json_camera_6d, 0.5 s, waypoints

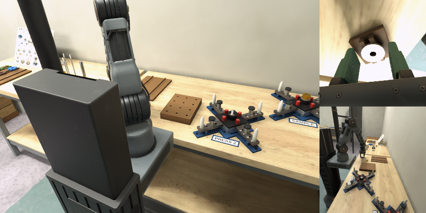R -193 1 1067, 5 84 53, 3 53 -85, 50. Base. Camera 1465, -5 -84 -54
{"arm": {"position": [-0.193, 0.001, 1.067], "rotation": [0.998, -0.058, 0.002, 0.033, 0.533, -0.846], "gripper": 0.050}, "base": [0.000, 0.000, 0.000]}

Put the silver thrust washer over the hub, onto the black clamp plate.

{"arm": {"position": [-0.193, 0.004, 1.069], "rotation": [0.999, -0.053, -0.005, 0.024, 0.532, -0.847], "gripper": 0.029}, "base": [0.000, 0.000, 0.000]}
